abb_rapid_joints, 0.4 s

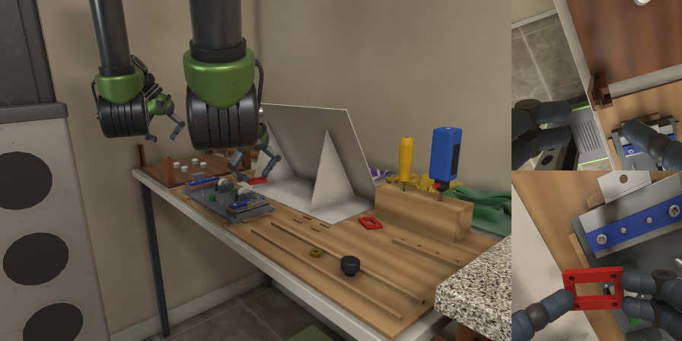R joints -62 14 82 -42 -85 -101, 388 180 86, 6 2 -100, -96 29 -6, 37, tips 0 -27 129, 12 27 131, -12 27 131. L joints 69 0 113 42 -108 104, 275 541 160, 0 0 -100, 93 -38 -1, 40, tips 0 29 129, 12 -28 131, -12 -28 131. Torso joints 739. Base. Camera -107 -554 366, 54 80 -28, 82 -57 -5
T_ROB_R: MoveAbsJ [-61.6,14.0,82.1,-41.9,-85.0,-101.2], vmax, fine, tool0;
T_ROB_R: g_MoveTo 36.7;
T_ROB_R: Set_thumb [0.0,-26.9,129.5];
T_ROB_R: Set_index [11.5,26.9,130.6];
T_ROB_R: Set_middle [-11.5,26.9,130.9];
T_ROB_L: MoveAbsJ [69.4,0.0,112.9,42.3,-108.2,103.9], vmax, fine, tool0;
T_ROB_L: g_MoveTo 39.9;
T_ROB_L: Set_thumb [0.0,29.2,129.1];
T_ROB_L: Set_index [11.5,-28.0,130.8];
T_ROB_L: Set_middle [-11.5,-27.7,130.8];
Set_torso [739.3];
Set_base [0.0,0.0,0.0];

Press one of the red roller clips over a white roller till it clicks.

T_ROB_R: MoveAbsJ [-68.7,30.1,57.3,-41.6,-72.8,-101.1], vmax, fine, tool0;
T_ROB_R: g_MoveTo 21.9;
T_ROB_R: Set_thumb [0.0,-17.0,124.9];
T_ROB_R: Set_index [11.5,18.0,127.8];
T_ROB_R: Set_middle [-11.5,17.0,127.2];
T_ROB_L: g_MoveTo 39.5;
T_ROB_L: Set_thumb [0.0,29.2,129.0];
T_ROB_L: Set_index [11.5,-27.6,130.7];
T_ROB_L: Set_middle [-11.5,-27.3,130.8];
Set_base [0.0,-0.1,0.0];
